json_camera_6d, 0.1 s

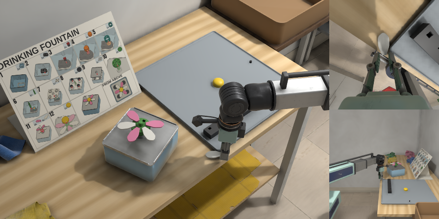R 183 129 1370, -1 69 72, 17 -71 68, 22. Base. Camera 1109, 0 -69 -72
{"arm": {"position": [0.183, 0.129, 1.370], "rotation": [-0.986, -0.124, 0.111, 0.166, -0.713, 0.681], "gripper": 0.022}, "base": [0.000, 0.000, 0.000]}

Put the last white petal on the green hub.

{"arm": {"position": [0.183, 0.131, 1.372], "rotation": [-0.985, -0.127, 0.114, 0.171, -0.712, 0.681], "gripper": 0.022}, "base": [0.000, 0.000, 0.000]}
